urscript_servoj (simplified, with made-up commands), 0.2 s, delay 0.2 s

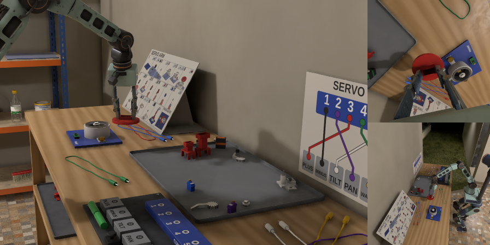R joints -2 33 21 88 0 49 -45, 580 227 139, 12 25 -96, -89 45 0, 43. Torso joints 287. Base. Camera 95 -1373 540, 39 88 -25, 91 -40 1
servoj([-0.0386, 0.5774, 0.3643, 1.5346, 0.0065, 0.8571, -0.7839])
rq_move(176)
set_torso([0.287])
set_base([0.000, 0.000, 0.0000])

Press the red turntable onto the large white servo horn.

servoj([-0.1806, 0.6596, 0.4551, 1.4341, -0.0522, 0.9294, -0.8889])
rq_move(193)
